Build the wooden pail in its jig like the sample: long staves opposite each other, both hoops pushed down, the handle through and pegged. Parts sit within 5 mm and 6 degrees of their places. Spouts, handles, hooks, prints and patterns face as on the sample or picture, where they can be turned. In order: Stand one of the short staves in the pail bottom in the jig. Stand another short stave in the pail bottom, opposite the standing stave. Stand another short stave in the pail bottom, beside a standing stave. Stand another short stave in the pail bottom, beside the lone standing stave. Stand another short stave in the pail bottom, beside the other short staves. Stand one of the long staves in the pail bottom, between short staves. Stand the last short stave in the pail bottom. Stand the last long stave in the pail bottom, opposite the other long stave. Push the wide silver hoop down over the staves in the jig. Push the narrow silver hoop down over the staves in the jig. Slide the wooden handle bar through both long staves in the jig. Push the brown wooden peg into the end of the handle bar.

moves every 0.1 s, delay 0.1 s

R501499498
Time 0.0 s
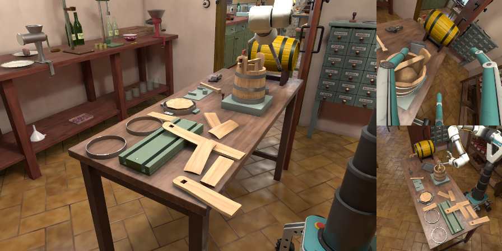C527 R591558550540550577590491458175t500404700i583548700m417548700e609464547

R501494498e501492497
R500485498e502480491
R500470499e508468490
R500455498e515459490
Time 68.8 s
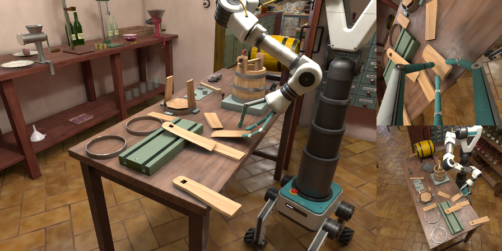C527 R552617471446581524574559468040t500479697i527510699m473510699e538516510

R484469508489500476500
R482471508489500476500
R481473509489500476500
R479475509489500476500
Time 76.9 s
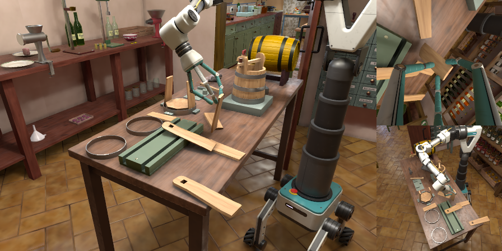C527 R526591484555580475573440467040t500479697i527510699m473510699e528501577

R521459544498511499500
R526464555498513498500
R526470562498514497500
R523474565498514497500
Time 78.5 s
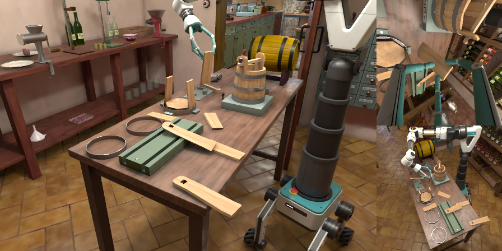C527 R516566557536571440539430440040t500479697i527510699m473510699e573493637

R457516545498514499500
R453523540498514499500
R450529535499514499500
R448532531499514498500
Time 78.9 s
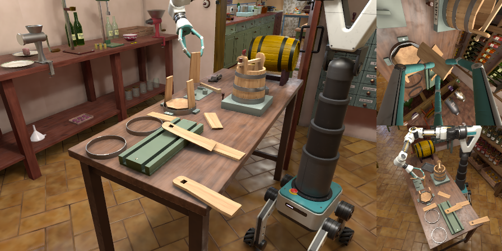C527 R504571569529569434529428437040t500479697i527510699m473510699e571493636

R449533527499513499500
R453532523499513499500
R464528515499511500500
R475522506500509500500
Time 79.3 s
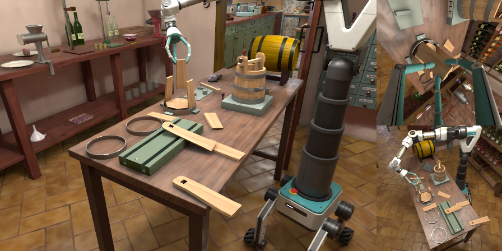C527 R486582577521567429518426435040t500479697i527510699m473510699e557496626

R488515497
R497510491500503500500
R502506490500502500500
R504504491
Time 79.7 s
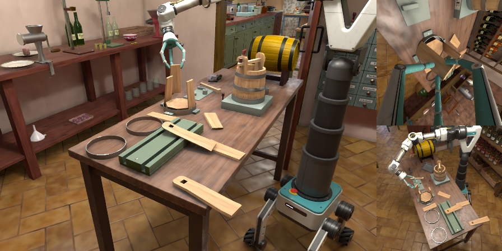C527 R482587576517567428515426435040t500479697i527510699m473510699e554497623

hold
hold
hold
hold
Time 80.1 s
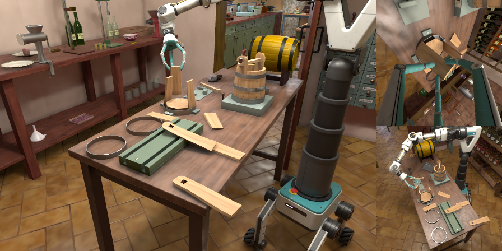C527 R482588575517567428514426434040t500479697i527510699m473510699e554497623

hold
hold
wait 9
R503500498499500500500
R504503497497500500500
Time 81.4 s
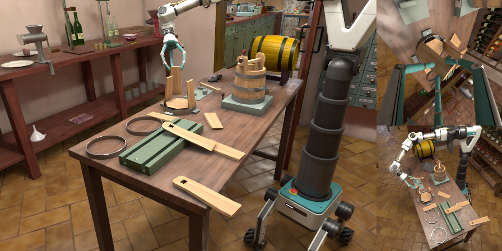C527 R482588575517567428514426434040t500479697i527510699m473510699e553497622

R505507495494499499500
R505508494492499499500
R504506492492499499500
R503503492494499499500
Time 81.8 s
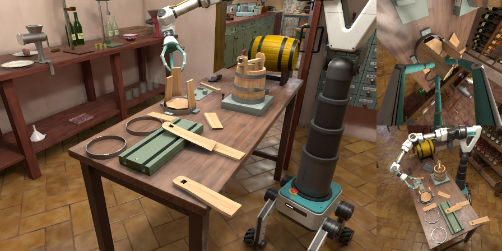C527 R483590574518564425514423438040t500479697i527510699m473510699e551498620

R504501493495500499500e486512483
R505501495495500499500e491513487
R505501496
R505500496e497511494
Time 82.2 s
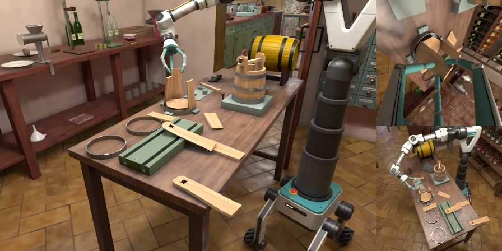C527 R483591571519558421513418444040t500479697i527510699m473510699e548500617

R504499497e499510495
hold
hold
hold
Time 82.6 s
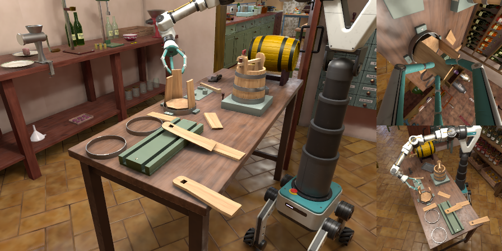C527 R484591570519557420513418445040t500479697i527510699m473510699e549501617

hold
hold
hold
hold
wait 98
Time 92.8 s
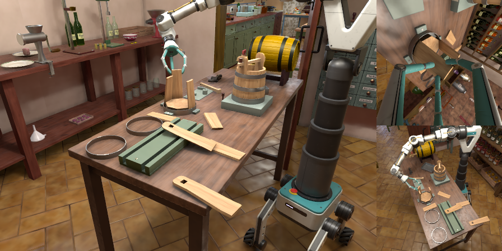C527 R484592570519557420513418445040t500479697i527510699m473510699e549501617

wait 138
R502499499
R502500499501500500500
R502502499502500500500
R502504499504500501500
R501506498506500502500
R501508498507500502500
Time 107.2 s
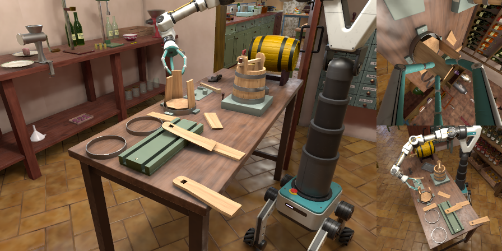C527 R484593570519559421513419443040t500479697i527510699m473510699e549501617

R501508498507500502500
R501507498506500502500
R501504499t500495500i492501498m508501498
R502501500t500487502i501506500m499506500
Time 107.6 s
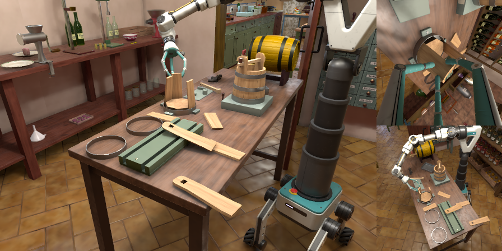C527 R483596570518564425515423437040t500479697i527510699m473510699e549500618

Rt500483502i507509500m493509500
Rt500487502i508508501m492508501
Rt500494500
hold
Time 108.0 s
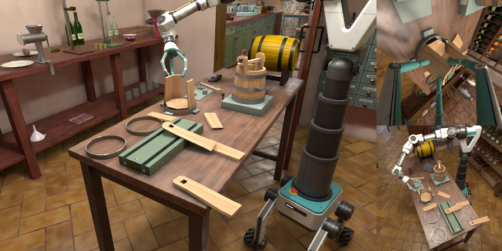C527 R483597570517565426515424437064t500461700i533519699m467519699e550499618

hold
R502497499
R502492500
R502484500
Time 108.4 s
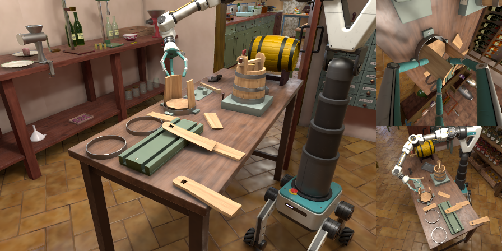C527 R483597570517565426515424436068t500460699i535520700m465520700e550499618

R502472500501500500500
R504462499503500501500t500497501i502501500m498501500
R508456492509501502500
R513456485515501503500t500498500m498501500
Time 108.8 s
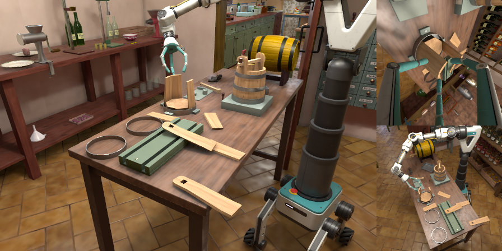C527 R484588570517567428515426434072t500457700i537521700m464521700e554493623

R517463475520501504500
R521473468524501505500
R524485463525501506500
R525494459526502506500
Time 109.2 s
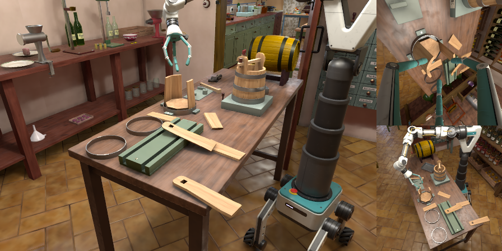C527 R488580565514581443517441421073t500457700i537521700m463521700e560485628

R526500458526502506500
R527503456526502506500
R527504457526501507500
R527505456525501507500
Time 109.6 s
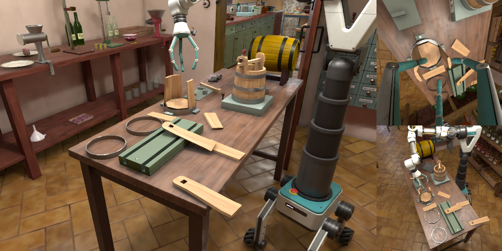C527 R495581554508594467519466408073t500457700i537521700m463521700e561481628

R526505457525502507500
R526506457525502507500
R526506457526502506500
R526506457526502506500
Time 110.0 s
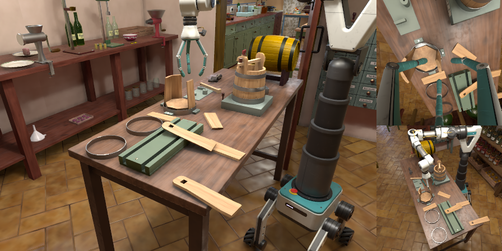C527 R504584541501600497519497402073t500457700i537521700m463521700e551493620

R526507457526502506500e461569442
R525507457526502507500e464567433
R526509457527502507500e467561424
R527511456527502507500e469546418
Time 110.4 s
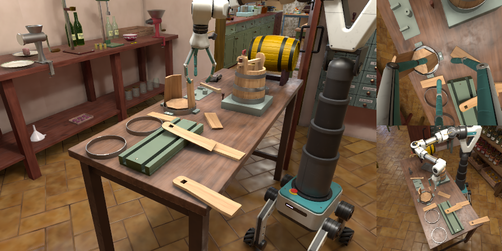C527 R511587530495597524516524404073t500457700i537521700m463521700e539515601

R527517457526501506500e470523417
R525521458524501506500e471500416
R524529459524501506500e474490412
R524537457524501506500e481491403
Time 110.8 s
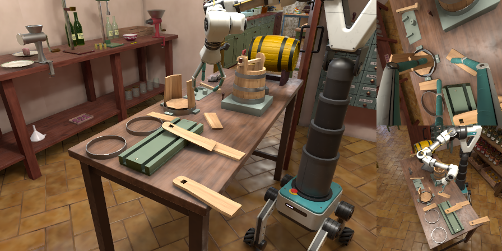C527 R518592520491588546513547413073t500457700i537521700m463521700e533521581

R526546455525501506500e491499393
R526551453525501506500e503505385
R524548456523501506500e513507391
R520540463518501505500e519507407
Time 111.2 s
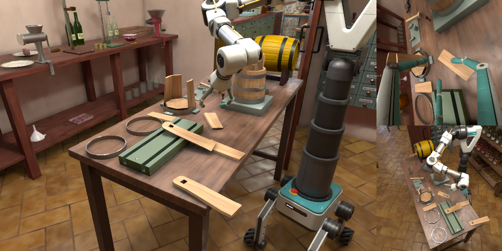C527 R525605507487572568509569428073t500457700i537521700m463521700e528520549

R514527474512500504500e518506435
R509515486e512504463
hold
R503502499500500500500
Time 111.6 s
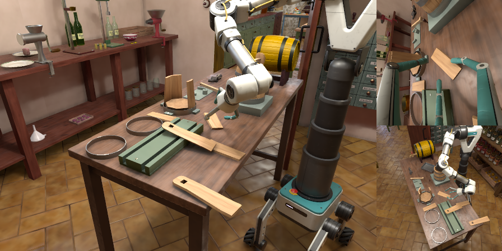C527 R529613500484561577506579439073t500457700i537521700m463521700e534522524

hold
hold
R501500500
R501506500e501498495
R501513501500500501500e503498488
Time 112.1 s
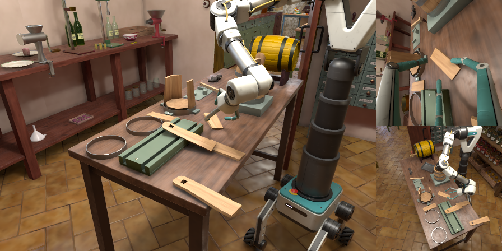C527 R529614500484562577506579438073t500457700i537521700m463521700e534522523

R502520501e505497483
R502523500e506498482
R502520500e506501485
R501515500t500503500i497499500m503499500
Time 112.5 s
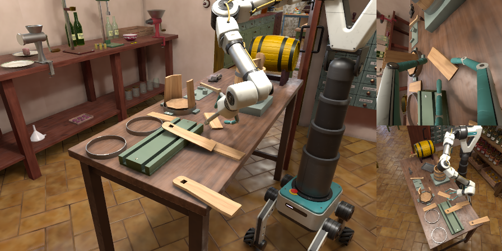C527 R529619500484561578505579439073t500457700i537521700m463521700e535521519

R501509499t500508500i492496500m508496500
R501506499t500512500i489494500m511494500
R501503498t500512500i489493500m511494500
R501502498t500507500i495497500m505497500
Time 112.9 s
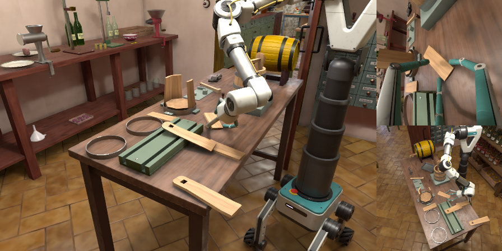C527 R529623500484561577505579439053t500468700i529516700m471517700e537522516

R501501498t500501499i494498498m505498498
R502501498t500504498i488495496m511495496
R502501498t500509497i482492495m518492495
Ri483493495
